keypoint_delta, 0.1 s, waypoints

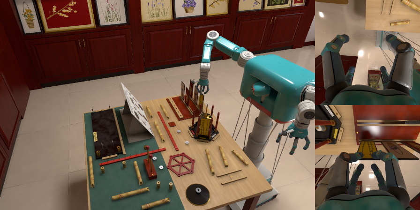R 337 987 1502, 0 100 0, 47 0 88, 30, tips 0 -22 123, 22 0 123, 0 22 123, -21 0 123. L 651 835 790, 0 100 1, -91 0 41, 106, tips 0 60 123, 59 0 123, 0 -60 124, -60 0 123. Base. Camera 1178, -1 59 80, 100 2 0

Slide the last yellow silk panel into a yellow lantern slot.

R500521500503500504499500497t500500500i500500500m500500500r500500500 L499500500496499504503499498t500500500i500500500r500500500 B500500499
